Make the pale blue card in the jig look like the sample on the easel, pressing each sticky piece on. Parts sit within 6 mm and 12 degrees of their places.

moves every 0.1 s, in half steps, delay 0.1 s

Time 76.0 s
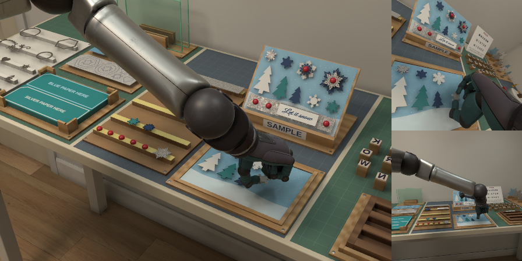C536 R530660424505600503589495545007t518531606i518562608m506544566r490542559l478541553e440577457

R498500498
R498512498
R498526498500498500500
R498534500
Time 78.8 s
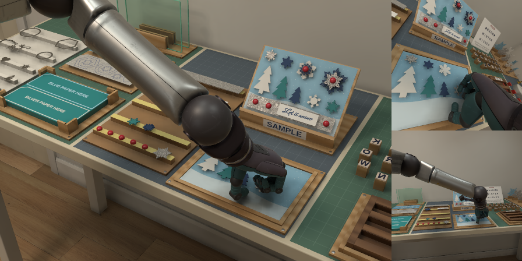C536 R525665421498600499589503546015t517526607i517568606m506544574r490540566l479539560e440578456

R496490498
R494474501t500494501i499508502
R488458519t499491500i498514501
R477448544t498491500i498511500
R462446574500500498500t499495500i499503500e444462556
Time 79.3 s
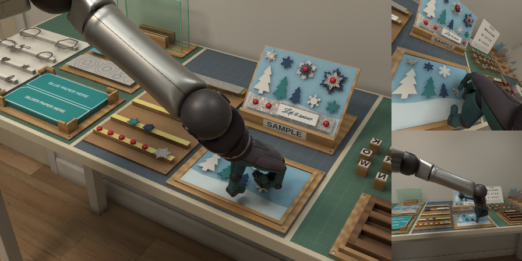C536 R524660424497600499589503546029t516518607i516580608m506544574r490540566l479539560e438575459

R449450599t500498500i500499500e424464568
R441458616e410468575
R439464624502500498500
R436472628502500498500
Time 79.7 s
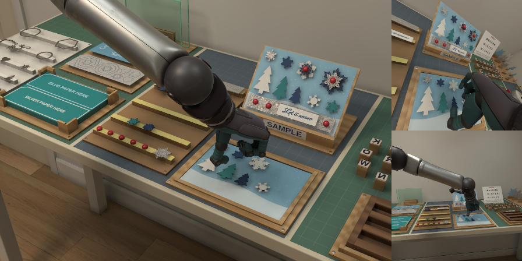C536 R516654440498600499589502546030t516516607i516579608m506544574r490540566l479539560e426570469

R434478630
R434482632502500496500e394474553
R433486634e394482547
R434490632
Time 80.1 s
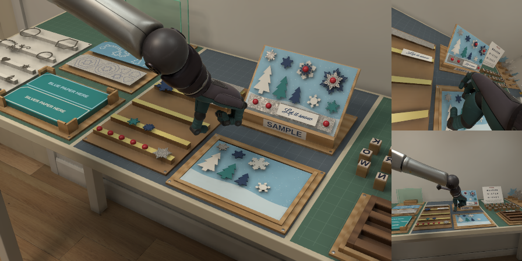C536 R507651459500600500589500546030t516516607i516579608m506544574r490540566l479539560e411565478

R434492632500500498500
R436498632500502498500
R435500634
R435502634502500496500e414490517
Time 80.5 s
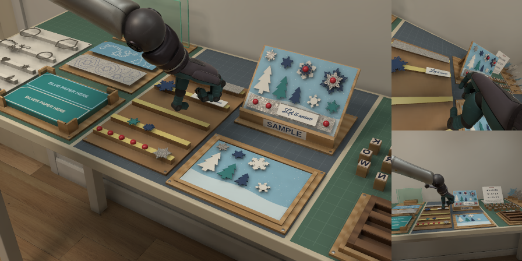C536 R499650477501600500589499545030t516516607i516579608m506544574r490540566l479539560e400563482

R436506632502500496500e418494513
R436510632e426500510
R436512630
R443514617502500498500
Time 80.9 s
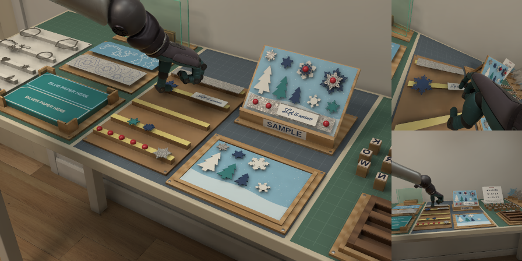C536 R488652500502600501589498545030t516516607i516579608m506544574r490540566l479539560e385561484

R454514596
R467512565
R482508536
hold
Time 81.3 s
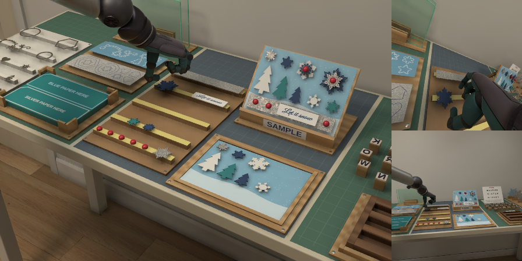C536 R482654512503600502589497545030t516516607i516579608m506544574r490540566l479539560e381562485

hold
R498500500
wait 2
R498524504
R495546508
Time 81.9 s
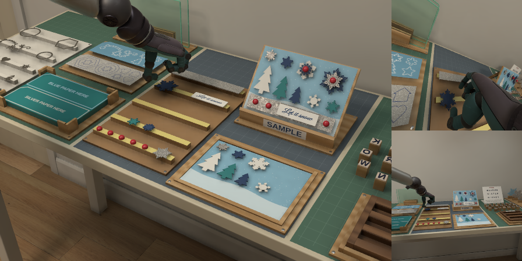C536 R482654513503600502589497545030t516516607i516579608m506544574r490540566l479539560e380562485

R495556508
R498548504
R498528500500500498500
hold
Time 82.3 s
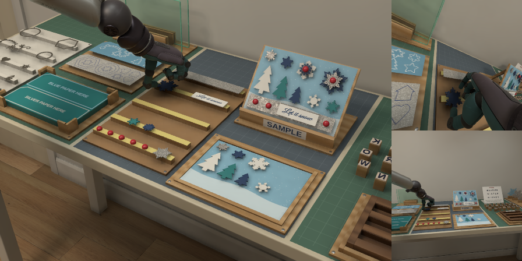C536 R481662515503600502589497545030t516516607i516579608m506544574r490540566l479539560e382567485

hold
Rt501504499i501495499
R500500498
Rt501505500i501495500
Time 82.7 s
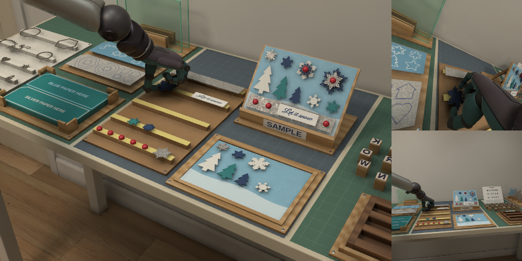C536 R481663515503600502589496545027t516518607i516576607m506544574r490540566l479539560e381567485

Rt500504500i500495500
Rt500501500i499500500
Ri500498499l500500499
Rt500502499i501497499m500500497r500500498l500500498
R500494498r500500497l501500497e500502500
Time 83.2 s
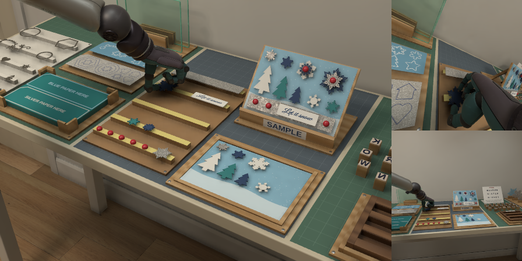C536 R481663515503600502589496545023t517520606i516574607m506544574r490540566l479539559e381567485

R500488498t500504499i501495499m500500497r500500497e496500502
R500476498i500495499m500500497r500500497l501500497
R503466494t500503500i500497500m500500497r500500497
R513462475m500500497r500501498l500501498
